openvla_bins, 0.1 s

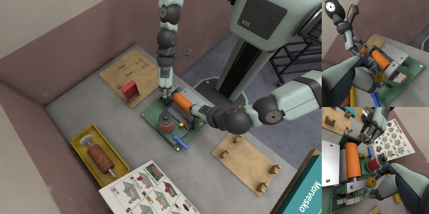R 28 -69 659, 3 42 91, -11 90 -41, 35, tips 13 15 105, 20 63 106, 5 63 105, -8 34 53. L 146 37 600, 5 42 91, 67 66 -34, 35, tips 13 -15 105, 20 -63 105, 5 -63 105, -8 -34 54. Base. Camera 715, -5 -43 -90

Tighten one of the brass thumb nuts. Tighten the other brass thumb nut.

128 128 128 127 108 90 111 128 128 128 128 128 128 128 128 128 128 128 129 128 128 128 125 109 89 112 128 128 128 128 128 128 128 128 128 128 128 128 128 128 128
